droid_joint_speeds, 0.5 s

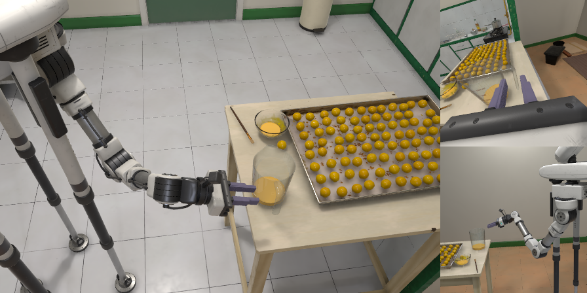R joints 88 31 13 99 49 -80 137, 318 -656 146, 68 -67 -30, -70 -71 0, 28. Torso joints 628. Camera -184 -902 948, 55 38 -75, 60 -80 2

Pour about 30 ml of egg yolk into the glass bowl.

[-0.16, -0.03, 0.03, -0.34, 0.16, 0.47, -0.30, 0.75, 0.000]
